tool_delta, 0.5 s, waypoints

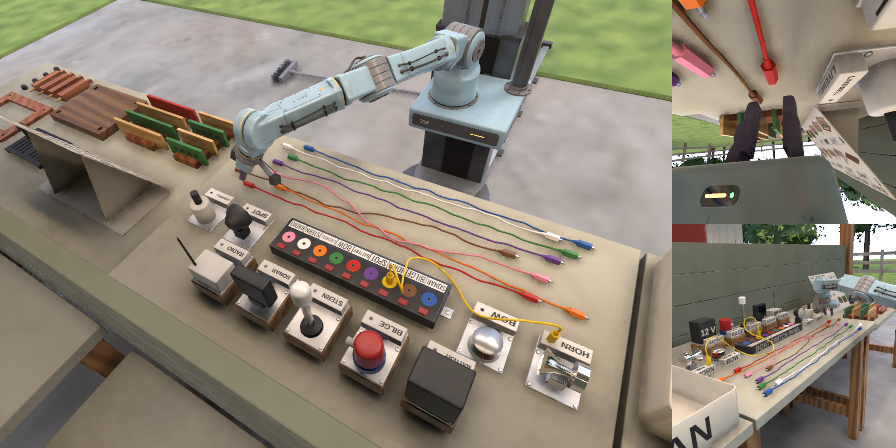R -317 710 772, -42 89 17, -38 0 -92, 26. Camera 768, -7 77 63, 100 9 0

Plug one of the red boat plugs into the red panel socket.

R521500540
